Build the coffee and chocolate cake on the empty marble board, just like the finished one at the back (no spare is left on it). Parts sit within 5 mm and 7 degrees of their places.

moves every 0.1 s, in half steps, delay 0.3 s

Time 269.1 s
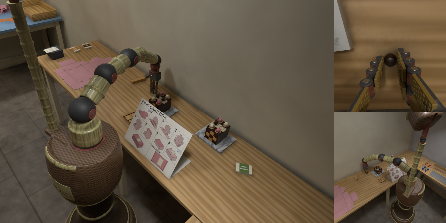C540 R497795660500600500432500574024e457678574

R499496494
hold
hold
hold
R500470496
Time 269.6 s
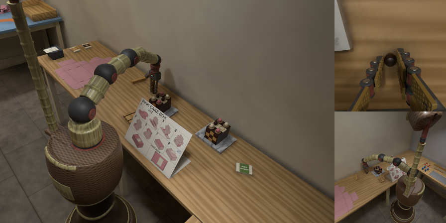C540 R497795660500600500432500574023e457678574

R505442492
R520412480
R533404459
R545402448
R551404442
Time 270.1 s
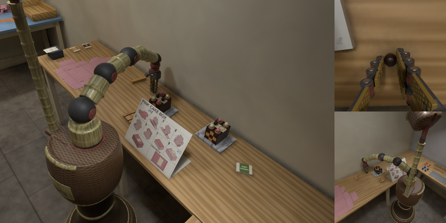C540 R497793659500600500432500574023e457674573

R553410439
R556412438
R560424431
R567442424
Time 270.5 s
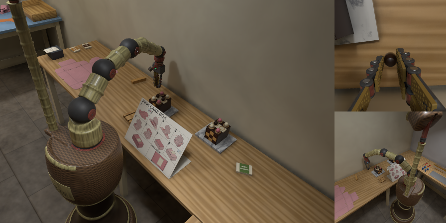C540 R504774652500600501432500574023e459657565

R575466415
R579484413
R580492411
R578492410
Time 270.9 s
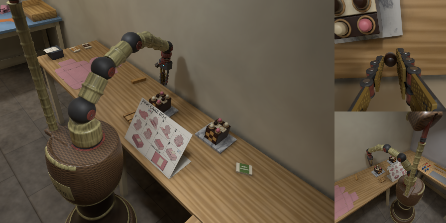C540 R517757637500600501432500574023e464645556

R578492410
R578496410
R579496413
R579496413
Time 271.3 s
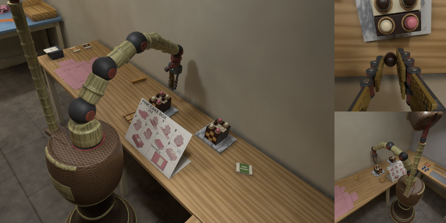C540 R533755620500600500432500574023e471640546

R577496412
R577496412
R577496412
R576496413
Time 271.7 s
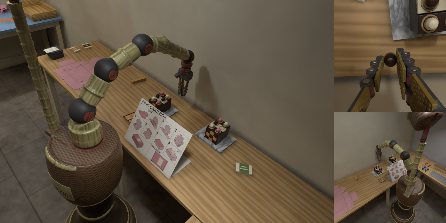C540 R549755602500600500432499574023e479639538

R576496413
R575496412
R575496412
R576496413
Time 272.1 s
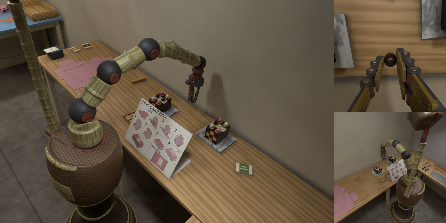C540 R566755584500600500432499574023e487641529

R576496413
R576496413
R576494413
R573498414
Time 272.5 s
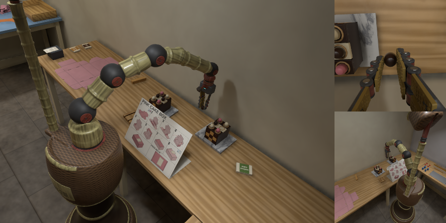C540 R582755567500600500432500574023e496644521

R572500416
R569510421
R550526439
R528538463
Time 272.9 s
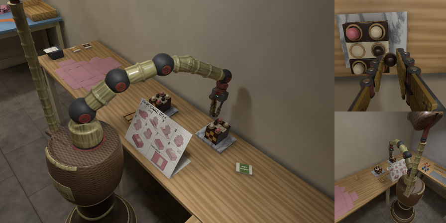C540 R598755549500600500432500574023e505652512

R509532486
R500514496
R496502500
hold
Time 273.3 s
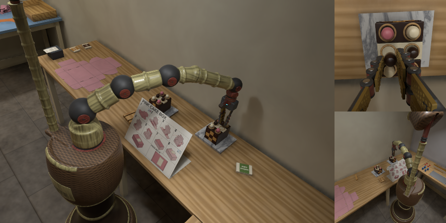C540 R609760536499600500432499574023e512662507

hold
hold
hold
hold
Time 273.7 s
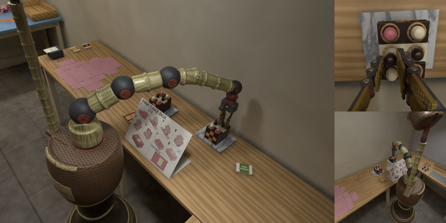C540 R610763536500600500432500574023e512664506

R493494500
R490494501
hold
hold
hold
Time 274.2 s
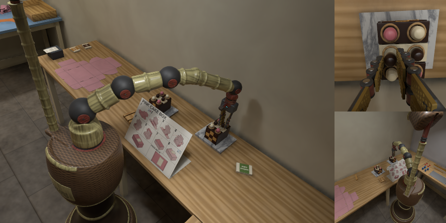C540 R610763536500600500432500574023e512664507

R497508498
R497518498
R495520497
R496512500500500500508
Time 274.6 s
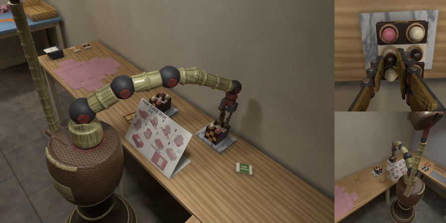C540 R609763536500600500432500574023e512663507

R494504498
hold
hold
hold
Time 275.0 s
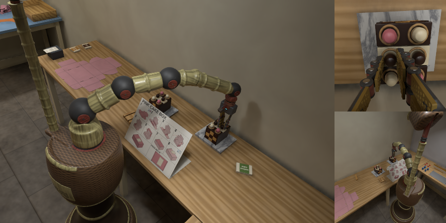C540 R609767536500600500432500574023e512665507

hold
hold
hold
R496472500
R494450498500500500512
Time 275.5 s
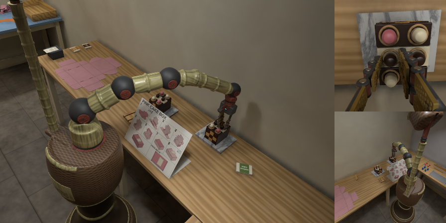C540 R609767536500600500432500574031e512665507

R487434494
R475440487500500500527
R469456482
R469470482500500500540
R467482481500500500540
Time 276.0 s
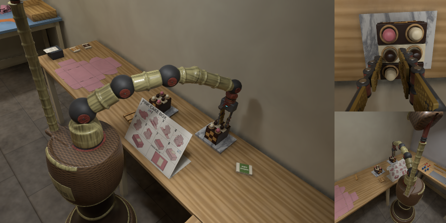C540 R608760536500600500432500574031e511660506

R469482482500500500540
R467482481500500500540
R467480481500500500540
R467480481500500500540
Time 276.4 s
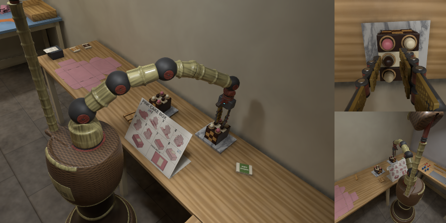C540 R602754532500600500432500574038e506650504

R467482481501500503540
R467482481501500503540
R467482481500500500540
R465480480500500500539
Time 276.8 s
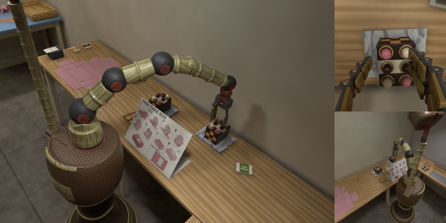C540 R596751529501600500432500574072e502642502

R462480478500500500533
R458478476
R456482477
R469486482
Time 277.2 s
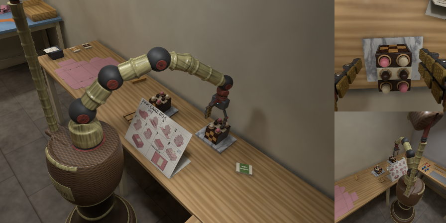C540 R590748525500600500432500574107e497635499

R482492491
hold
R497496501
hold
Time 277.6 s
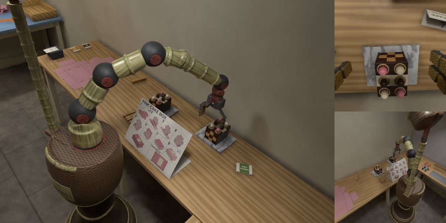C540 R583745521500600501432500574132e492628497

hold
hold
hold
hold
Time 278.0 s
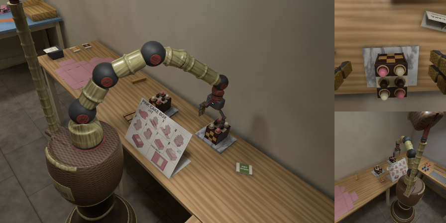C540 R583745521500600500432500574132e492628497

hold
hold
hold
hold
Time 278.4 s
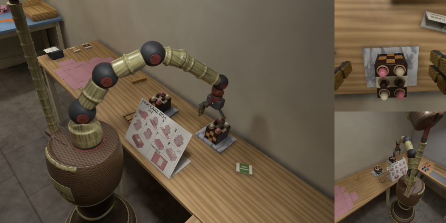C540 R582745520500600500432500574132e491628497

hold
hold
hold
hold
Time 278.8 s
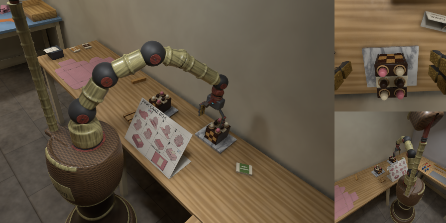C540 R583745521500600500432500574132e491628497

hold
hold
hold
hold
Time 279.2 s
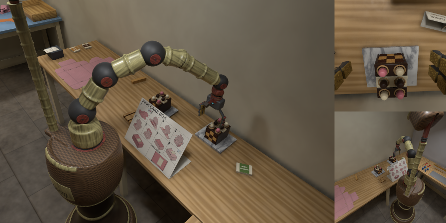C540 R582745521500600500432500574132e491628497

done
